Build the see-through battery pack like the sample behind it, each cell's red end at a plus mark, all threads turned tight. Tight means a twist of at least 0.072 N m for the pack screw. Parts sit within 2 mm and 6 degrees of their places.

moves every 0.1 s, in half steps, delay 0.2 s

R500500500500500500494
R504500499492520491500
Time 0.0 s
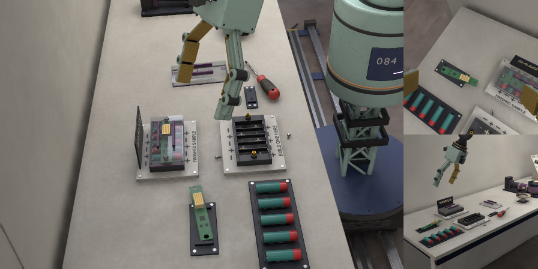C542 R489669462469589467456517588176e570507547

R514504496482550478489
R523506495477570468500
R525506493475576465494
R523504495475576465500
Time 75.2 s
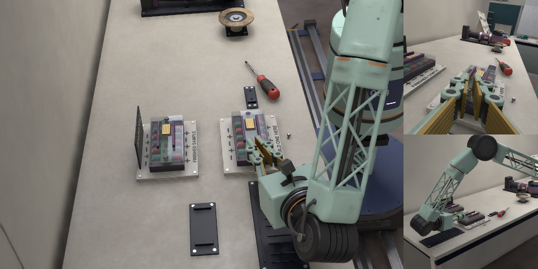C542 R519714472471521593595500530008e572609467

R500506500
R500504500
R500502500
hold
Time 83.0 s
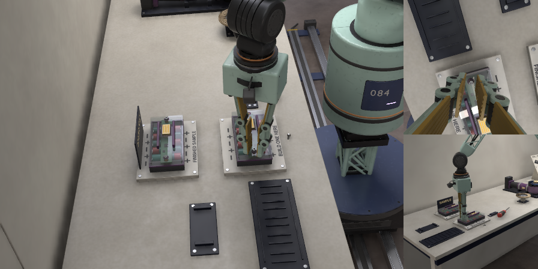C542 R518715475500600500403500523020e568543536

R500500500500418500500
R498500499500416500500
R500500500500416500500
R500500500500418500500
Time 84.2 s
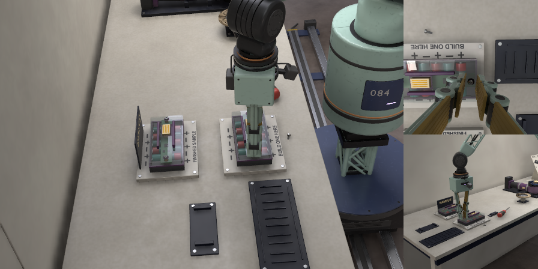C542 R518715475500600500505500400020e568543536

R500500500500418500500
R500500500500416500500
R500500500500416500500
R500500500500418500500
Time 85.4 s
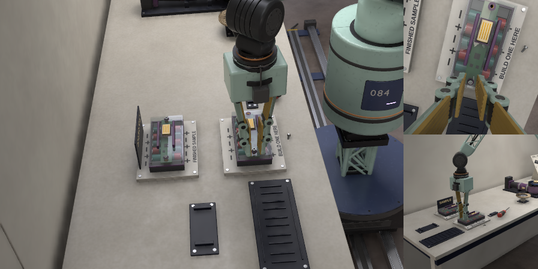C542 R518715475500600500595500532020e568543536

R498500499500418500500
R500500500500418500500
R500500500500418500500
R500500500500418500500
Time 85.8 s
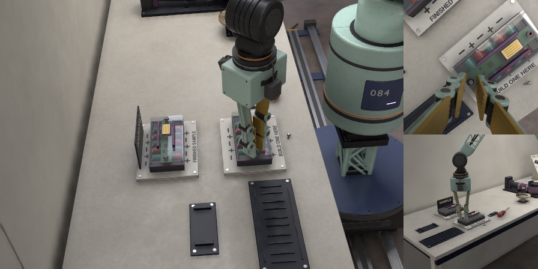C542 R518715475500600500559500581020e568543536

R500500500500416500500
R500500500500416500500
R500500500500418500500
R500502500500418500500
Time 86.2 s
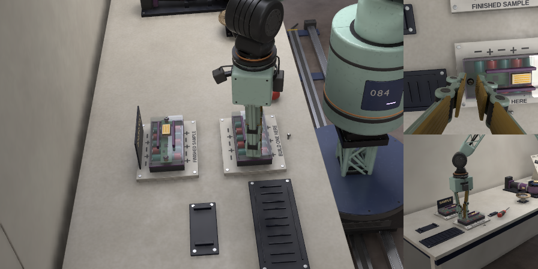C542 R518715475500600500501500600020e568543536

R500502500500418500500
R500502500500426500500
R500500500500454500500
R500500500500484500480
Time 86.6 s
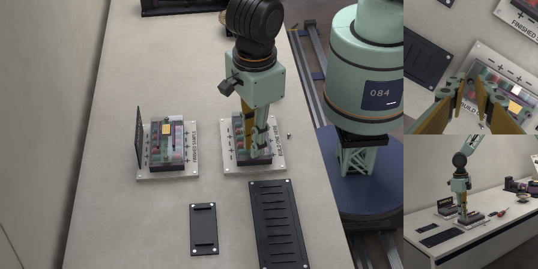C542 R518715475500600500445500584020e568543536

hold
hold
hold
hold
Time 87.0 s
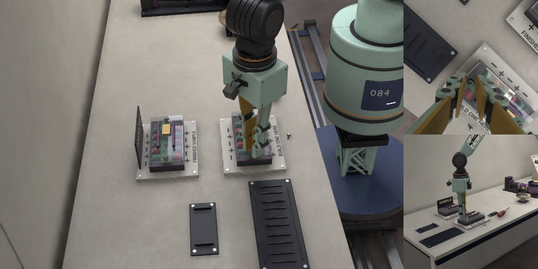C542 R518715475500600500439500580008e568543536

hold
hold
hold
R502500501500534500500
R502500501500568500500
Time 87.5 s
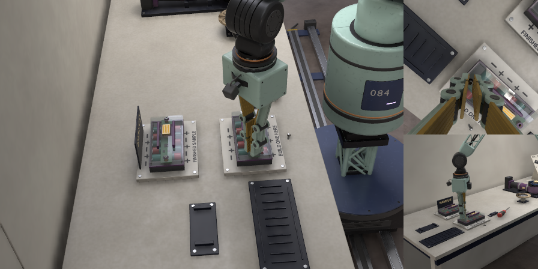C542 R518715475500600500440500580008e568543536

R502500501500582500500
R500500500500584500500
R500500500500584500500
R500500500500584500500
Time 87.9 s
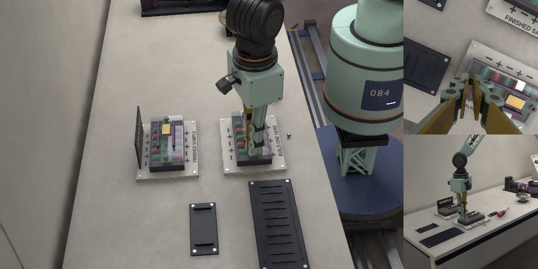C542 R518715475500600500482500598008e568543536

R502500501500582500500
R502500501500582500500
R500500500500584500500
R500500500500584500500
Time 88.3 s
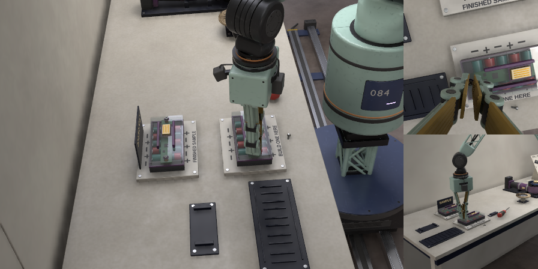C542 R518715475500600500543500590008e568543536

R501500498500582500500
R501500498500582500500
R501500498500582500500
R500500500498582499500
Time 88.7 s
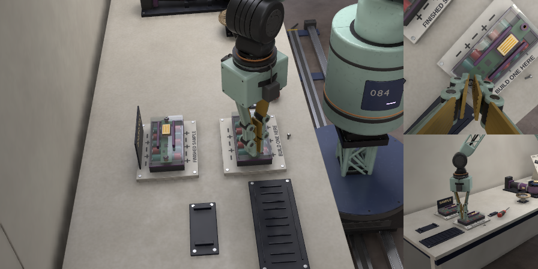C542 R518715475500600500587500548008e568543536

R500500500498584499500
R500500500500584500500
R501500498502582501500
R501500498500582500500
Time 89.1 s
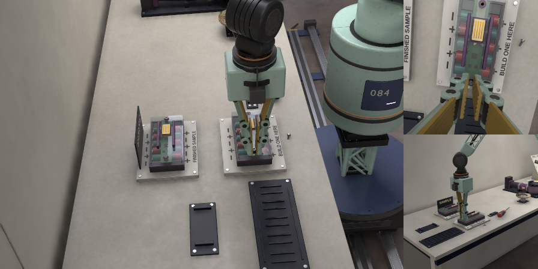C542 R518715475500600499599500488008e568543536

R501500498498582499500
R500500500498582499500
R500500500500584500500
R500500500500584500500
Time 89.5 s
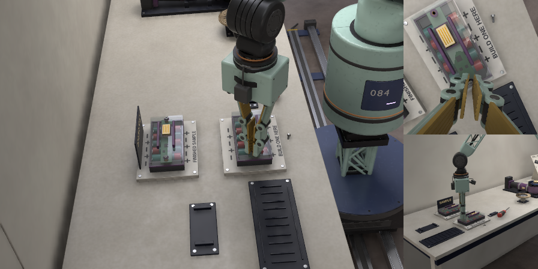C542 R518715475500600500575500434008e568543536

R500500500500582500500
R500500500500582500500
R500500500500582500500
R500500500500584500500
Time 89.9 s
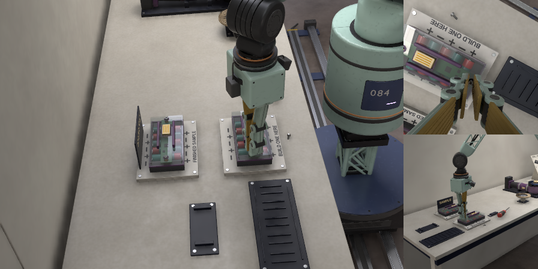C542 R518715475500600500522500403008e568543536

R500500500500584500500
R500500500500582500500
R500500500500582500500
R500500500500582500500
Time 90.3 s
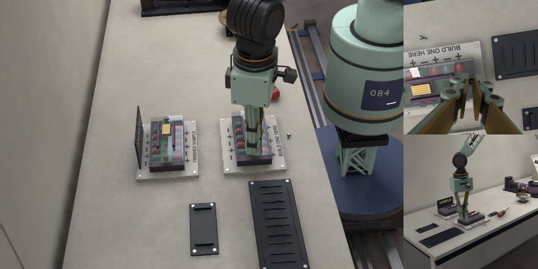C542 R518715475500600500461500408008e568543536

R500500500499582502500
R500500500499582502500
R500500500500584500500
R500498500499584497500
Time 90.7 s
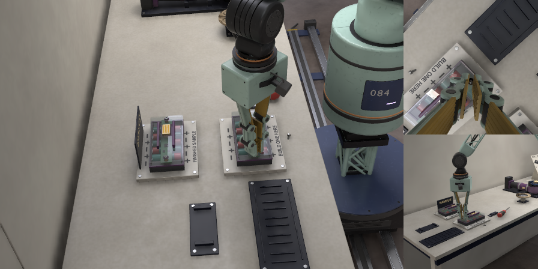C542 R518715475499600500415500447008e568543536

R500498500500584500500
R500498500499582502500
R500498500500582500500
R500498500498570499500
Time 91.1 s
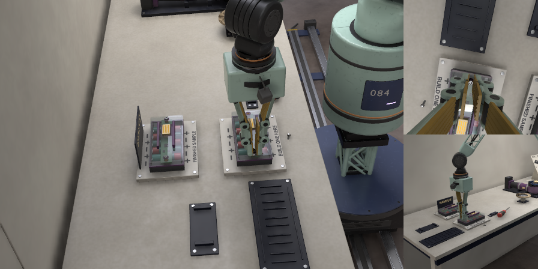C542 R518715475500600500400500506008e568543536

R500498500500540500500
hold
hold
hold
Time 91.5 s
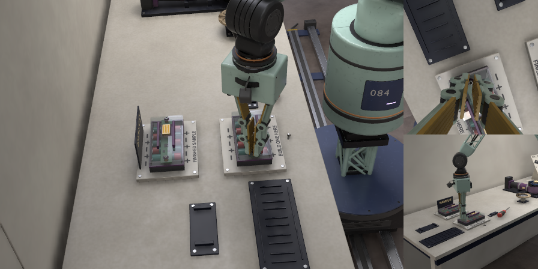C542 R518715475500600500411500545008e568543536

hold
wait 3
R500496500500500500512
hold
hold
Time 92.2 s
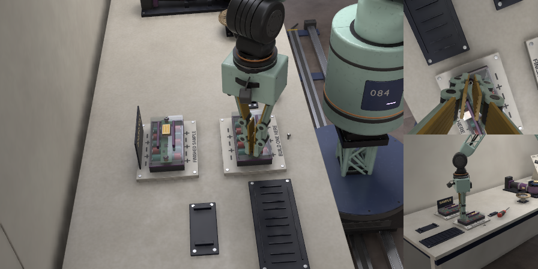C542 R518715475500600500410500545008e568543536

hold
R500502500500488500500
R502500501500456500500
R500498500500428500500
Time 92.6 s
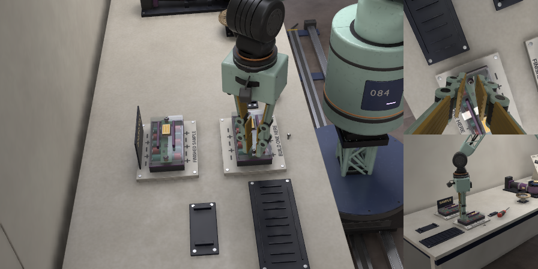C542 R518715475500600500410500544020e568543536

R500498500500418500500
R500500500500416500500
R500500500500416500500
R500500500500418500500
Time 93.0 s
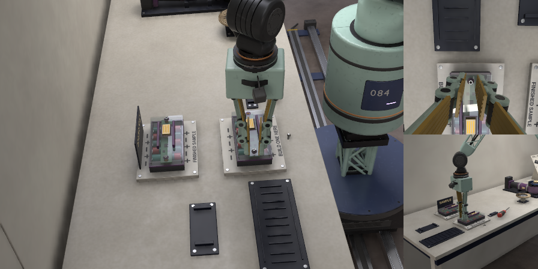C542 R518714475500600500400500502020e568542536

R500500500500418500500
R500500500500418500500
R500500500500418500500
R500500500500418500500
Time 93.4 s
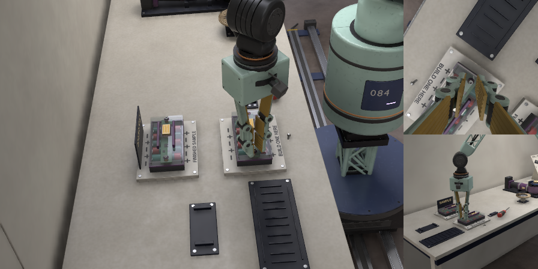C542 R518715475500600500422500437020e568542536

R500500500500418500500
R500500500500418500500
R500500500502416501500
R500500500502416501500
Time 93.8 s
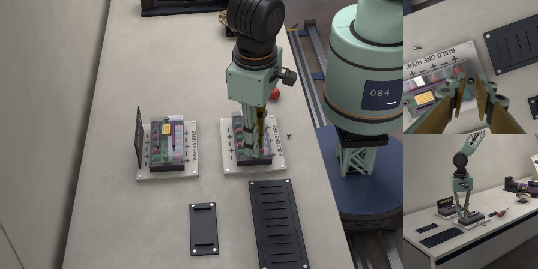C542 R518715475500600499472499404020e568542536

R500500500500418500500
R500500500500418500500
R500500500500418500500
R500500500500416500500
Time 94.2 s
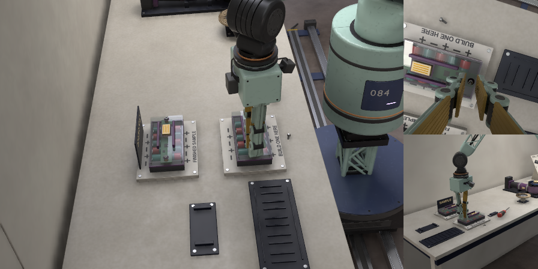C542 R518715475500600500533500406020e568542536

R500500500500416500500
R500500500500418500500
R500500500500418500500
R500500500500418500500
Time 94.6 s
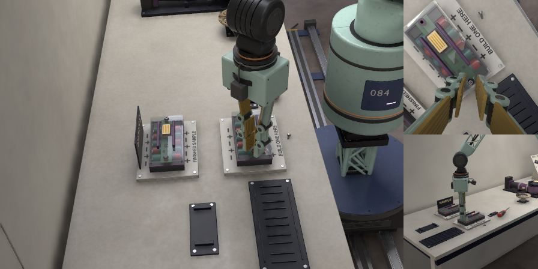C542 R518715475500600500582500443020e568542536

R500500500500418500500
R500500500500418500500
R500500500500418500500
R500500500500418500500
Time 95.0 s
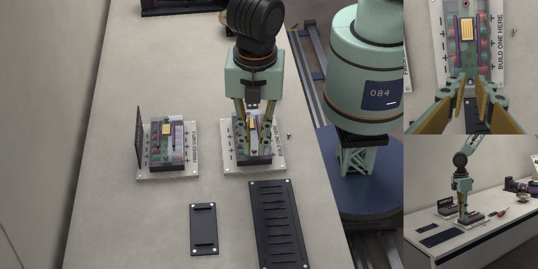C542 R518715475500600500600500492020e568542536

R500500500500416500500
R500500500500416500500
R500500500500418500500
R500500500500418500500
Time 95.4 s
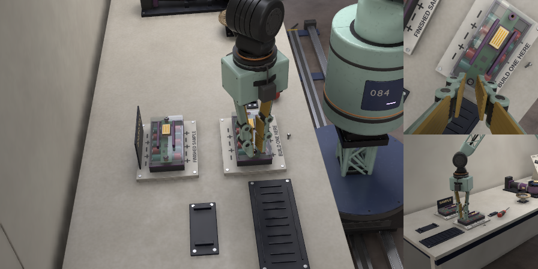C542 R518715475500600500586500552020e568542536

R500500500500418500500
R500500500500418500500
R500500500500418500500
R500500500500418500500
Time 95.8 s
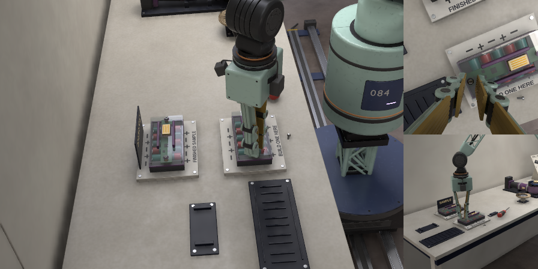C542 R518715475500600500533500594020e568543536

R500500500500416500500
R500500500500416500500
R500502500500418500500
R500502500500436500500
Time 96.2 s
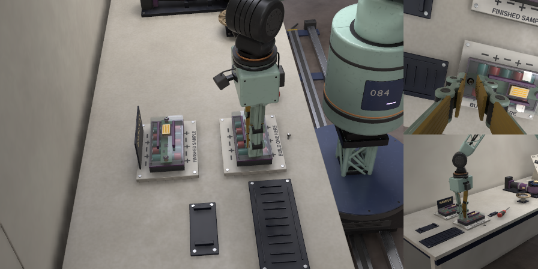C542 R518714475500600500472500596020e568543536

R500502500500468500500
R500500500500492500480
hold
hold
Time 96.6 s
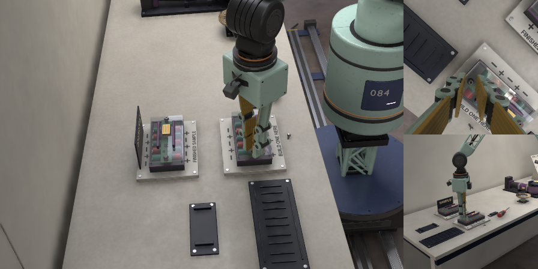C542 R518715475500600500439500579020e568543536

hold
hold
hold
hold
